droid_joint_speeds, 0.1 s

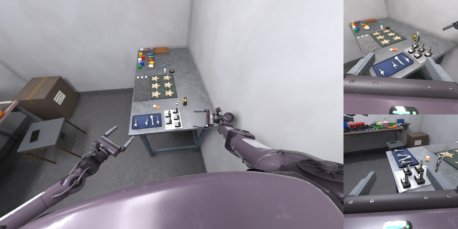R joints 38 12 108 14 -74 -102 109, 530 -254 974, 33 91 -23, 94 -33 5, 110. L joints -14 66 -39 109 18 14 -142, 456 200 1055, 77 -59 -22, -63 -77 -12, 110. Torso joints 940. Camera 126 -13 1641, 57 -11 -82, -18 -98 0

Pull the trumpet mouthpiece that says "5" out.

[-0.02, -0.01, -0.08, 0.02, 0.15, 0.08, -0.16, 0.00, -0.01, -0.03, 0.00, -0.04, 0.00, 0.03, -0.02, 0.00, -0.088]
